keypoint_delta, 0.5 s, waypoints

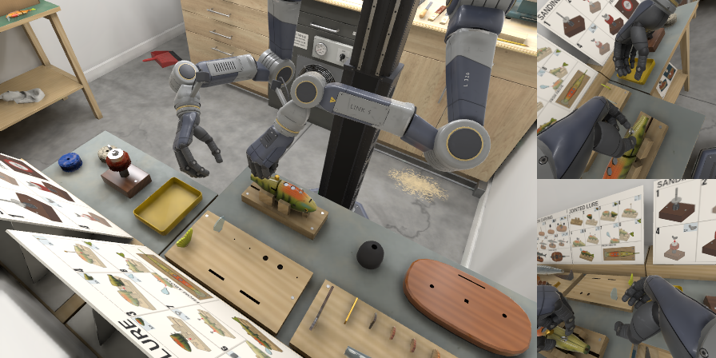R -133 583 561, 62 67 -41, -55 0 -84, 38, tips 15 20 124, 21 73 125, 4 73 125, -13 74 121, -28 76 110. L 4 595 553, 11 99 5, 89 -12 45, 7, tips 15 -31 125, 15 -62 126, 6 -44 73, -10 -41 65, -22 -39 59. Base. Camera 1569, 1 75 66, 100 -2 0

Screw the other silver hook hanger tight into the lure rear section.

R499500500503500505498500497t500500500m500500500r500499500l500499500 L513503507457504497493498478t500500500i500500500m500500501r500501501l500500500 B500500500
